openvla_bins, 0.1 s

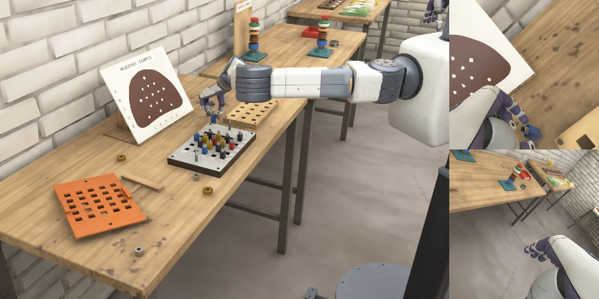R 770 -468 1648, -1 87 49, 2 -49 87, 96, tips 15 -12 123, 21 106 124, 4 106 125, -13 107 122, -28 104 102. L -42 -130 1623, -1 87 49, 86 25 -44, 12, tips 15 -27 124, 16 -66 125, 6 -43 74, -10 -40 66, -21 -39 59. Base. Camera 726, 0 -87 -49

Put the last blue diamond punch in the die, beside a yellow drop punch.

128 128 128 128 128 128 255 128 128 128 128 128 128 128 128 128 128 128 128 128 128 128 128 128 128 128 128 128 17 128 128 128 128 128 128 128 128 128 128 128 128 128 128 128 128 128 128
